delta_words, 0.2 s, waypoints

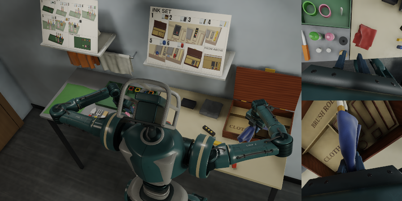R 367 1427 967, 0 100 2, 62 1 -79, 19. L -317 1331 1099, 25 97 4, 82 -19 -54, 33. Base. Camera 1512, -11 75 65, 99 15 0

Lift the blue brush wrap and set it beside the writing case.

R left 1 up 5 away 7 cw 9 close 4 L right 0 B500500500
